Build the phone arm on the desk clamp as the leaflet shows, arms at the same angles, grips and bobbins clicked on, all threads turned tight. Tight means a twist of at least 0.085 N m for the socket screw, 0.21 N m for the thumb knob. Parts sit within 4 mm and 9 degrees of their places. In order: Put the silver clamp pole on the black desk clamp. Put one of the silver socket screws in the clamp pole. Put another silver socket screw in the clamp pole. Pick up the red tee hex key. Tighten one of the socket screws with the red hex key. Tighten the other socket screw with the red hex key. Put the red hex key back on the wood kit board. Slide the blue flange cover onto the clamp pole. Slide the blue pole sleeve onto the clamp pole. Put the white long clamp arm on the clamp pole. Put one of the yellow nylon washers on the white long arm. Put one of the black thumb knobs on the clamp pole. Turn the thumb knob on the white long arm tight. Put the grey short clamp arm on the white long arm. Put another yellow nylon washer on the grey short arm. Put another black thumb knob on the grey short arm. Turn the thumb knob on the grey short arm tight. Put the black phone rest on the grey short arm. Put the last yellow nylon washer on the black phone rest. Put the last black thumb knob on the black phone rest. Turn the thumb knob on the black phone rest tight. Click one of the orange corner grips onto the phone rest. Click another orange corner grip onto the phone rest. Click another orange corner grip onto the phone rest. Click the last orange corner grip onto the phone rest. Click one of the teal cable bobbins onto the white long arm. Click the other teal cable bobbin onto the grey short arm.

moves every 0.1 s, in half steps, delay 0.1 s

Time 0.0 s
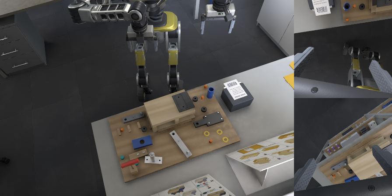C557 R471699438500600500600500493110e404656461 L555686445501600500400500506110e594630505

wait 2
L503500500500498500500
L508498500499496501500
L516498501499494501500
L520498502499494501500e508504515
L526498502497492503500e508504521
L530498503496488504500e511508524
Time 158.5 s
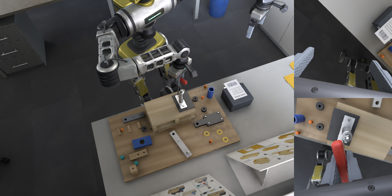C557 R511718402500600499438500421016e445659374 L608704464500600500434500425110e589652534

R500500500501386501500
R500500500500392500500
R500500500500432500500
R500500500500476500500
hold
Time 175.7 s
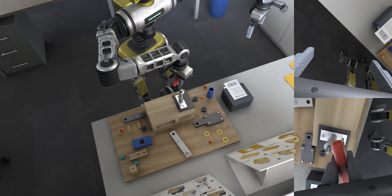C557 R511721402500600500434500575016e445659374 L608704464500600500434500425110e589652534

hold
hold
R500496500500494500505
R500492500500486500500e500490503
R500486500500468500500
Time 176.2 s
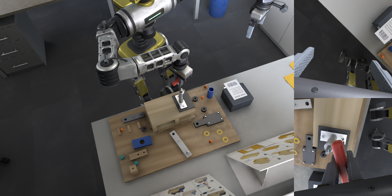C557 R511720402500600500434500575016e445658375 L608704464500600500434500425110e589652534

R500484500500448500500
R500490500500422500500
R500498500500400500500
R500500500500390500500
R500500500500388500500
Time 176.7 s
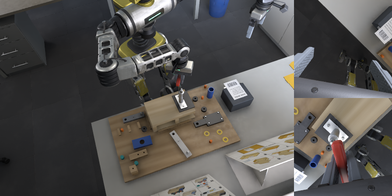C557 R511718402500600500401500517016e444659374 L608704464500600500434500425110e589652534

R500500500500388500500e501508499
R500500500500388500500
R500500500500388500500
R500500500500388500500
R500500500500386500500
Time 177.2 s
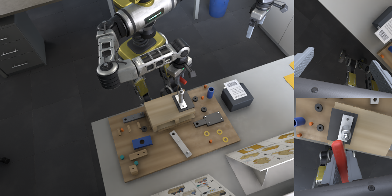C557 R511718402500600500436500423016e445662374 L608704464500600500434500425110e589652534

R500500500500386500500e499504499
R500500500500388500500
R500498500500388500500
R500500500500386500500
R500500500500386500500
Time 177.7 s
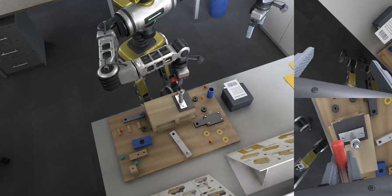C557 R511718402500600500535500406016e445664373 L608704464500600500434500425110e589652534

R500500500500388500500
R500500500500388500500
R500500500500388500500e500502500
R500500500501386501500
R500498500501386501500
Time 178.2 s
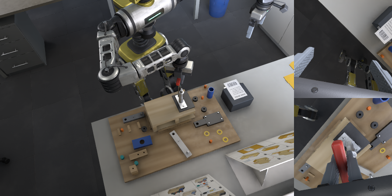C557 R511718402500600500599500484016e445667373 L608704464500600500434500425110e589652534

R500500500500388500500
R500500500499388499500
R500500500500386500500
R500500500500386500500e500500500
R500500500500396500500
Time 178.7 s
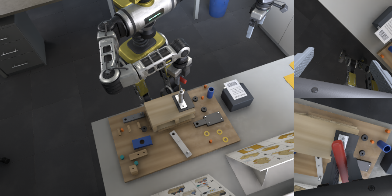C557 R511718402500600500562500578016e445669373 L608704464500600500434500425110e589652534

R500500500499434501500
R500500500
R500498500500496500500
hold
hold
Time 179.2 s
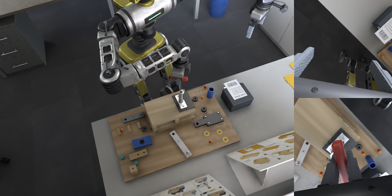C557 R511718402499600500527500596016e446669373 L608704464500600500434500425110e589652534

R500500500500496500500
R500500500500488500500
R500500500500482500500
R500500500500478500500
R500500500499474501500
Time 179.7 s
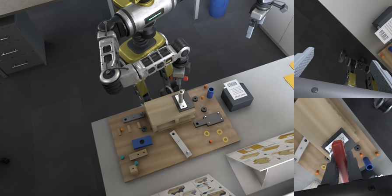C557 R511718402500600500517500599016e446670373 L608704464500600500434500425110e589652534

R500500500497474500500
R500500500499474499500
R500500500500474500500
R500500500500474500500
R500502500499474501500
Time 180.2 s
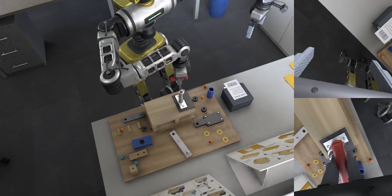C557 R511718402500600499492501600016e446670373 L608704464500600500434500425110e589652534

R500502500499476501500
R500500500500476500500
R500500500500474500500
R500500500500474500500
R500500500500484500500e510550501 Le500500500
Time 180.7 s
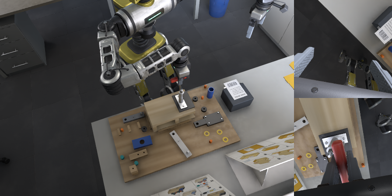C557 R511718402500600498469502595016e446671373 L608704464500600500434500425110e589652534

Re510560501
hold
hold
R500498500
hold
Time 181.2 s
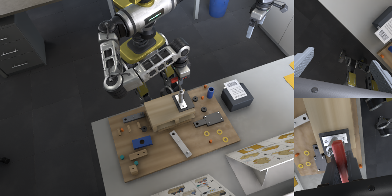C557 R511718402500600498464502593016e447678373 L608704464500600500434500425110e589652533

hold
R500500500499506501500
R500500500499514501500e499486499
R500500500500524503500
R500500500503532503500e499486499
R500502500503536503500
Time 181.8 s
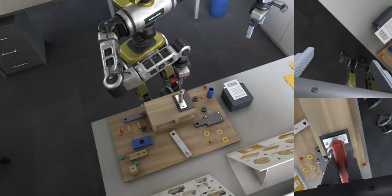C557 R511718401498600498474502597016e448676373 L608704464500600500434500425110e589652533

R500502500500536503500
R500502500500534503500
R500500500502534504500
R500500500502536504500e503486500 Le500500500
R500502500500534503500e501474501
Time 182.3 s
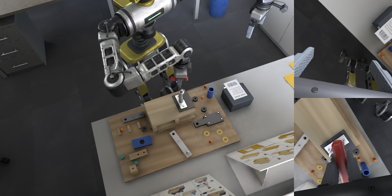C557 R511718401495600500507500600016e448675373 L608704464500600500434500425110e589652534

R500500500500528503500
R500500500501520501500
hold
R500500500500502500500
hold
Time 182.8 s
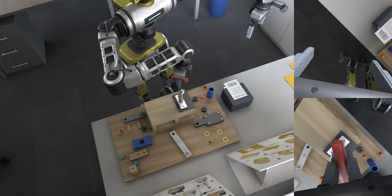C557 R511719401493600502529500596016e448672373 L608704464500600500434500425110e589652534

hold
R500502500500500500500
R499506501
R499508501
R500508500
R500508500
R500506500
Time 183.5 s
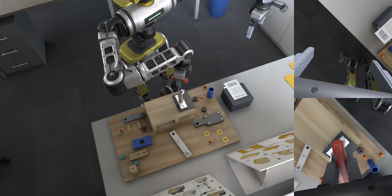C557 R511720402493600502529500596016e448673373 L608704464500600500434500425110e589652534

hold
hold
hold
R500500500500516500508
R500500500500532500500
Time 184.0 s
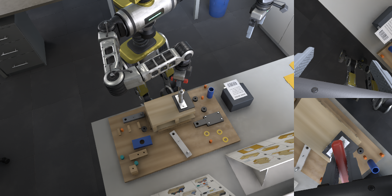C557 R511721402493600502530500595016e448673373 L608704464500600500434500425110e589652534

R500500500500536500500
R500500500500536500500
R500500500500538500500
R500500500500538500500
R500500500500524500500
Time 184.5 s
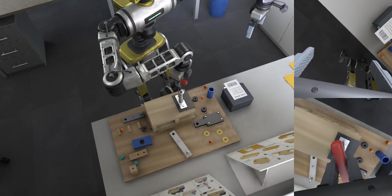C557 R511721402494600504560500580017e448673373 L608704464500600500434500425110e589652534

R500500500500510500508
hold
hold
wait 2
R500500500500486500505
R500500500500472500500
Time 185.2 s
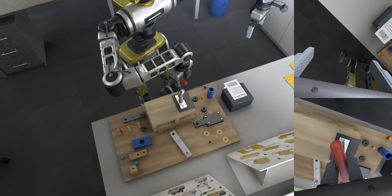C557 R511721402494600504565500576017e447673373 L608704464500600500434500425110e589652534

R500500500500466500500
R500500500500468500505
R500494500500480500500
R500488500
R499478499500502500500
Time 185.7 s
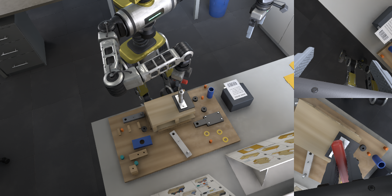C557 R511721402494600503545500589016e448674373 L608704464500600500434500425110e589652534

R496472496500508500500
R487470488500526500500e484476499
R477474478500548500500
R468484467500570500500
R462498456501588501500
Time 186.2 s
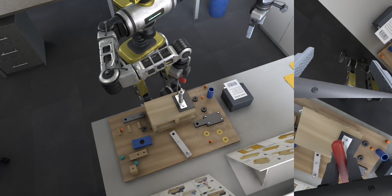C557 R508714399494600504561500579016e444669373 L608704464500600500434500425110e589652534

R462506450501598501500
R463508446500600500500
R464508444497600500500
R466508443500600500500
R467510444500602500500e446498507
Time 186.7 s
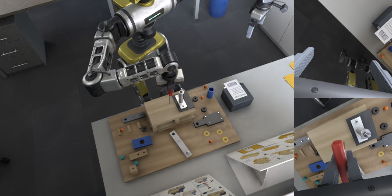C557 R498715386500600507600500503016e428671372 L608704464500600500434500425110e589652534

R466510443500602500500
R466506443500602500500
R466508443499600501500
R467510442499600501500
R466508440500602500500
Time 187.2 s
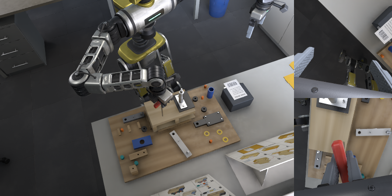C557 R490717372505600506567501426016e415671374 L608704464500600500434500425110e589652534

R464508442500602500500e469498509
R464508442497602500500e472496509
R466508443497602500500e479496508
R464508442500600500500
R464508442500600500500
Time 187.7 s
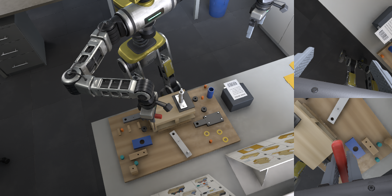C557 R479720354507600498470500405016e407672377 L608704464500600500434500425110e589652534

R464510442500602500500
R464508442500602500500
R464506442499602501500
R463508443499600501500
R464510444499600501500
